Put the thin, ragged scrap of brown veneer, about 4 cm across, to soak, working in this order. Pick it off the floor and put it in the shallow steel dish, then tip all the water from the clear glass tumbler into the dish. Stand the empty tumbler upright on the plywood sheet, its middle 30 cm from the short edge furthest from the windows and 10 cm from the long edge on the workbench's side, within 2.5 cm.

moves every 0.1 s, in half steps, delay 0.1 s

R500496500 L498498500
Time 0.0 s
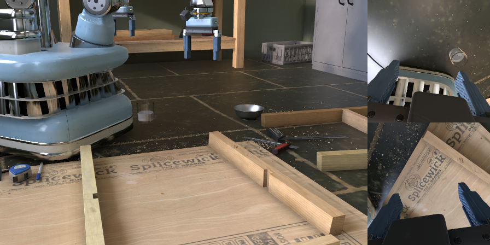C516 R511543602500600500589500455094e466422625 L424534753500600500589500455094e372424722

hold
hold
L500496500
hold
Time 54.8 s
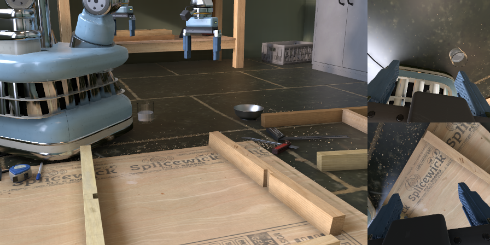C516 R511543602500600500589500455094e466422626 L424534753500600500589500455094e372424722

hold
hold
hold
hold
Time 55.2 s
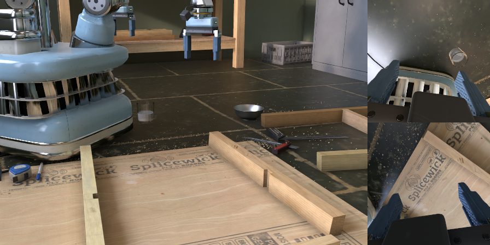C516 R511543602500600500589500455094e466422626 L424534753500600500589500455094e372424722

hold
hold
hold
hold
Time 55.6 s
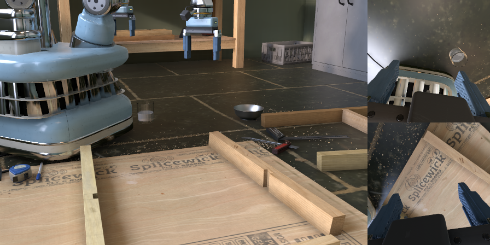C516 R511543602500600500589500455094e466422626 L424534753500600500589500455094e372424722

hold
hold
hold
hold
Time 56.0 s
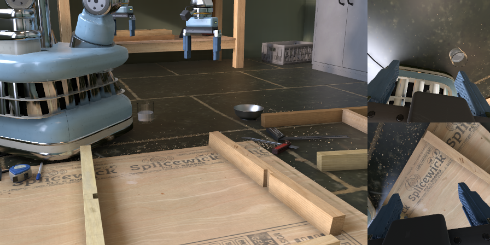C516 R511543602500600500589500455094e466422626 L424534753500600500589500455094e372424722

hold
hold
hold
hold
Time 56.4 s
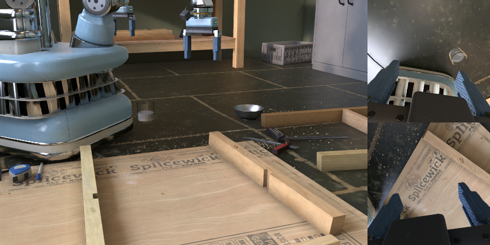C516 R511543602500600500589500455094e466422626 L424534753500600500589500455094e372424722

hold
hold
hold
hold
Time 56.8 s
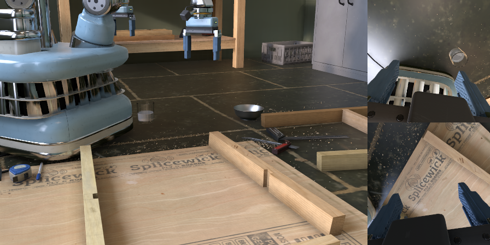C516 R511543602500600500589500455094e466422626 L424534753500600500589500455094e372424722

hold
hold
hold
hold
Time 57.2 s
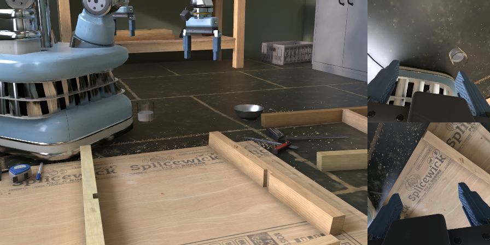C516 R511543602500600500589500455094e466422626 L424534753500600500589500455094e372424722

hold
hold
hold
hold
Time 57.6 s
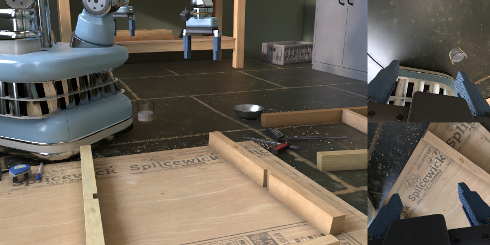C516 R511543602500600500589500455094e466422626 L424534753500600500589500455094e372424722

hold
hold
hold
hold
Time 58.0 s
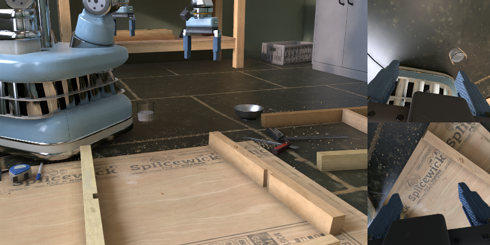C516 R511543602500600500589500455094e466422626 L424534753500600500589500455094e372424722

hold
hold
hold
hold
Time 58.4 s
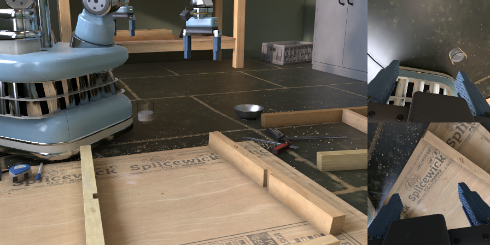C516 R511543602500600500589500455094e466422626 L424534753500600500589500455094e372424722

hold
hold
hold
hold
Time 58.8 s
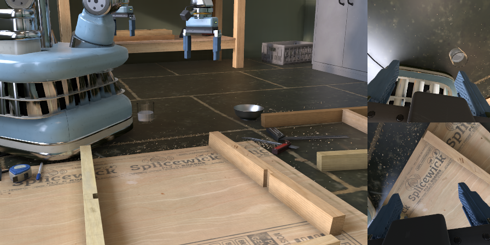C516 R511543602500600500589500455094e466422626 L424534753500600500589500455094e372424722

hold
hold
hold
hold
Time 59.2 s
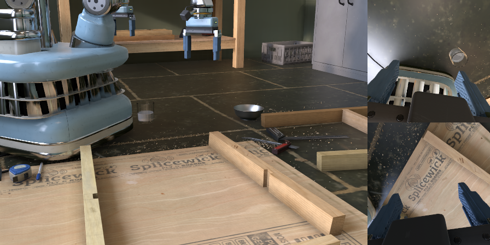C516 R511543602500600500589500455094e466422626 L424534753500600500589500455094e372424722

hold
hold
hold
hold
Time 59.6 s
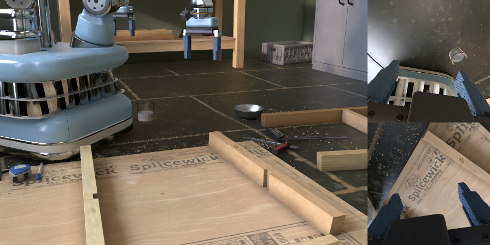C516 R511543602500600500589500455094e466422626 L424534753500600500589500455094e372424722

hold
hold
hold
hold
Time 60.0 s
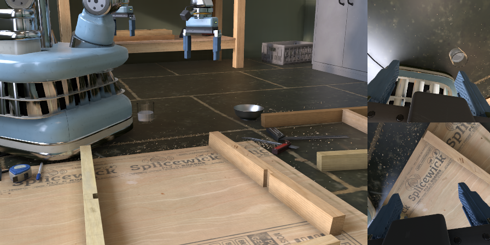C516 R511543602500600500589500455094e466422626 L424534753500600500589500455094e372424722

hold
hold
hold
hold
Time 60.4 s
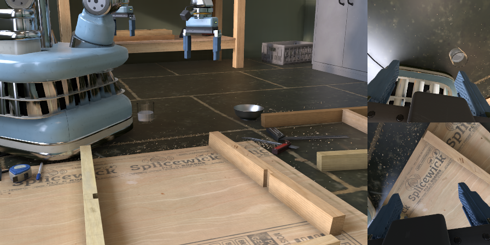C516 R511543602500600500589500455094e466422626 L424534753500600500589500455094e372424722

hold
hold
hold
hold
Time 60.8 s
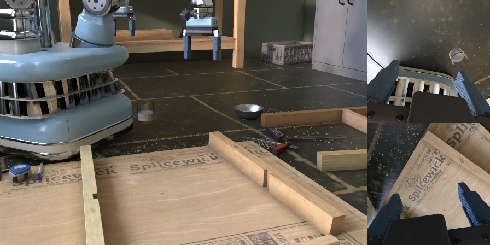C516 R511543602500600500589500455094e466422626 L424534753500600500589500455094e372424722

hold
hold
hold
hold
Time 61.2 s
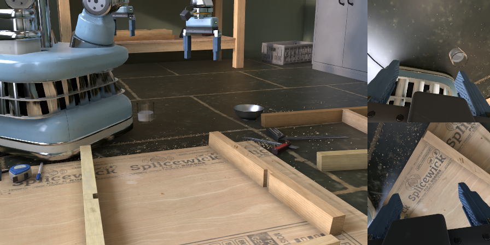C516 R511543602500600500589500455094e466422626 L424534753500600500589500455094e372424722

hold
hold
hold
hold
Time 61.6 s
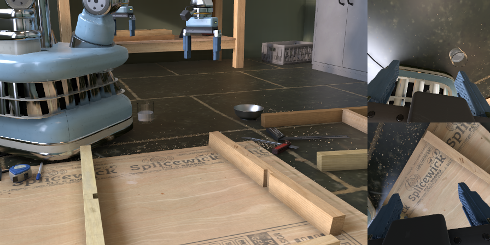C516 R511543602500600500589500455094e466422626 L424534753500600500589500455094e372424722

hold
hold
hold
hold
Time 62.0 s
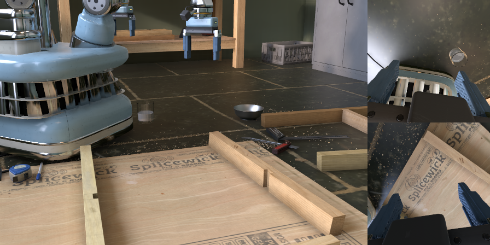C516 R511543602500600500589500455094e466422626 L424534753500600500589500455094e372424722

hold
hold
hold
hold
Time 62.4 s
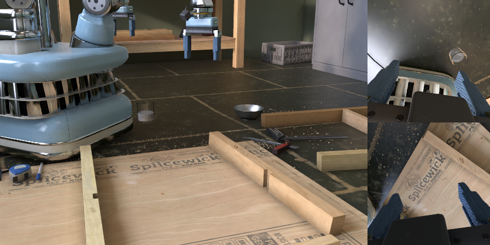C516 R511543602500600500589500455094e466422626 L424534753500600500589500455094e372424722

hold
hold
hold
hold
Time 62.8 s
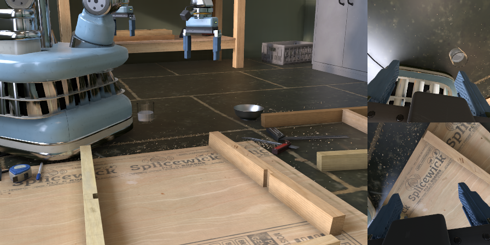C516 R511543602500600500589500455094e466422626 L424534753500600500589500455094e372424722

hold
hold
hold
hold
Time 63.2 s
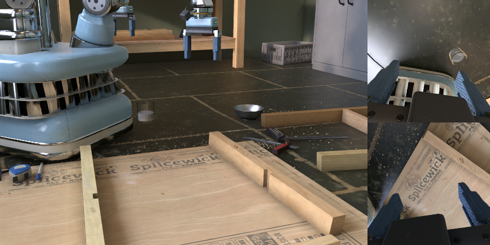C516 R511543602500600500589500455094e466422626 L424534753500600500589500455094e372424722

hold
hold
L498498500
R500506500e500510500 L498508500e500510500
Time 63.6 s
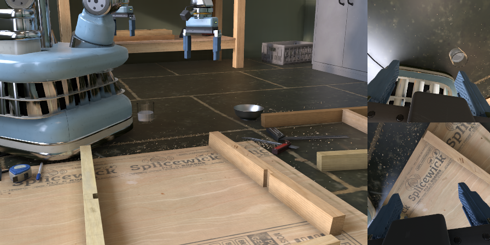C516 R511543602500600500589500455094e466422626 L424534753500600500589500455094e372424722

R500522500e500526500 L500524500e500526500
R498540500e502542500 L500540498e502542500
R498550500e506550500 L500550498e504548502
R498552500e506550498 L498550500e504548502
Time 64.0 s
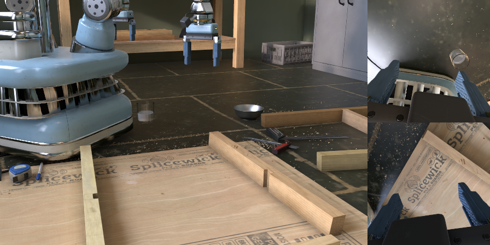C516 R511549602500600500589500455094e466426625 L424541753500600500589500455094e372429722

R498546498e504546498 L498546500e502546502
R500540498e500544500 L498540500e500544500
R500538500e500544500 L500540500e500544500
R500536500e496542502 L500536500e498542500
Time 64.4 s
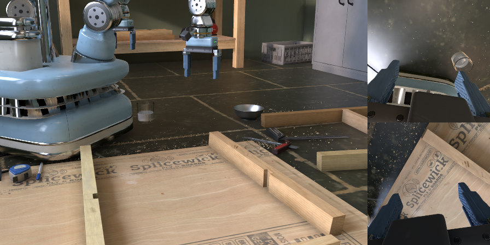C516 R511559602500600500589500455094e467436625 L424551753500600500589500455094e372438722

R498524500e492534502 L500524500e494536498
hold
hold
hold
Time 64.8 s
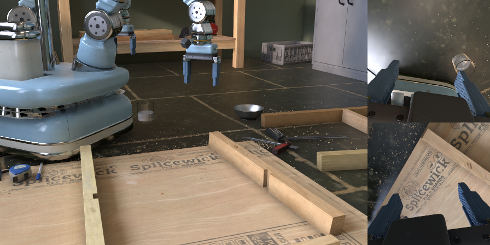C516 R510564602500600500589500455094e466443625 L424555753500600500589500455094e372445722

hold
hold
R512504498500506496460
R524512499502514494460
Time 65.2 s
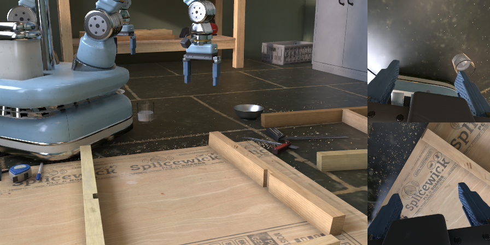C516 R511564602500600500589500454094e466443625 L424555753500600500589500455094e372445722

R540522498504522490460
R554530496505528486466
R562534495503532482500
R564536495503534482500
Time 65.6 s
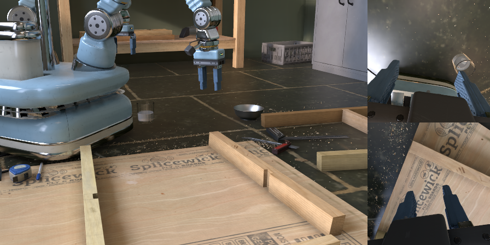C516 R520569601508600502580495440040e472447624 L424555753500600500589500455094e372445722

R566536495505536482500
R568536495505536482500
R566534493505536482500
R566536493505536480500
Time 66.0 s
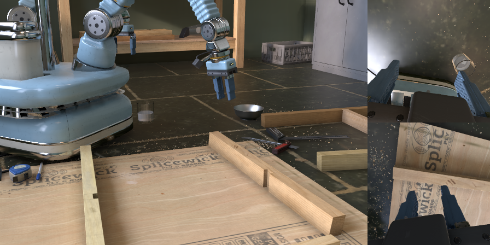C516 R533577600519598501562489422040e480454622 L424555753500600500589500455094e372445722

R566536493505536480500
R566534493505536482500
R566534495505536482500
R566534493503536482500
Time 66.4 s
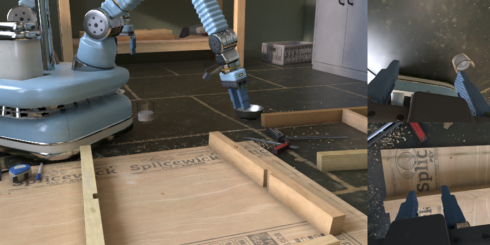C516 R547585599531595498539485409040e487462619 L424555753500600500589500455094e372445722

R566534493503536482500
R566534493505536480500
R566534493505536480500
R566534491505534482500
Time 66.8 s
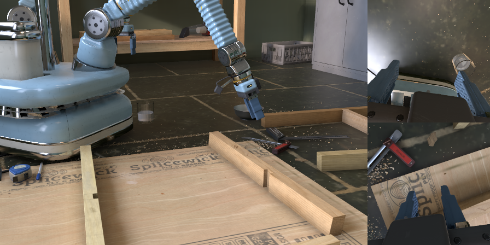C516 R560593597541591491513485402040e493472618 L424555753500600500589500455094e372445722

R566534493505534482500
R566534491503536482500
R566534493503536480500
R566534495505536480500
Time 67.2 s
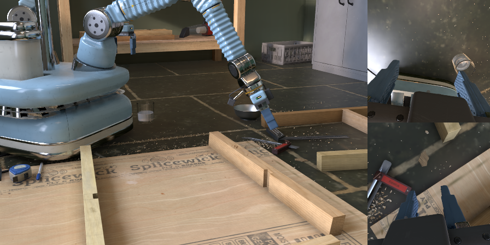C516 R574601595548586483487488402040e499484619 L424555753500600500589500455094e372445722

R564534491505536482500
R562534491505536482500
R556532490503532484500
R550528490503528486500
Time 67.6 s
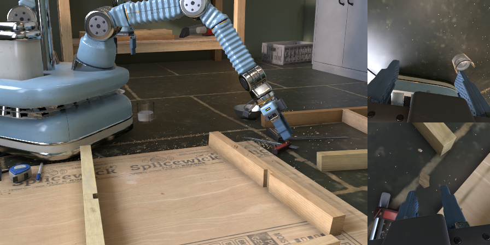C516 R586609593552581473461494408040e506499627 L424555753500600500589500455094e372445722

R552528494503524486500
R550540494500520488500
R542554496500514490500
R526548501
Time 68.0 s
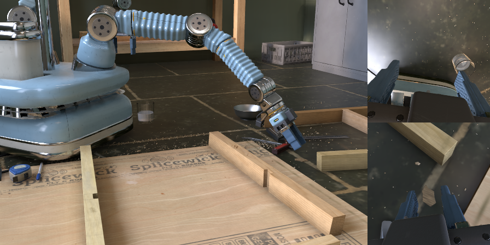C516 R595618590553578466447499415040e509522644 L424555753500600500589500455094e372445722

R512530498
R506512500
hold
hold
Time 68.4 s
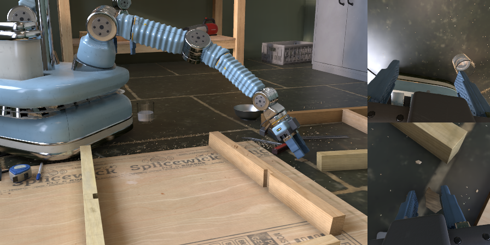C516 R598624591554577465446500416040e506536643 L424555753500600500589500455094e372445722

hold
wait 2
R498492498
hold
R498492498
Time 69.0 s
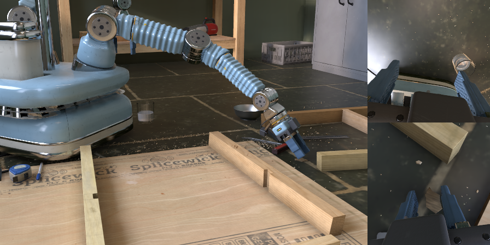C516 R598624590554577465446500416040e506536643 L424555753500600500589500455094e372445722

hold
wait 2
R498496500
R498500496500502500500
R498504494500504500500
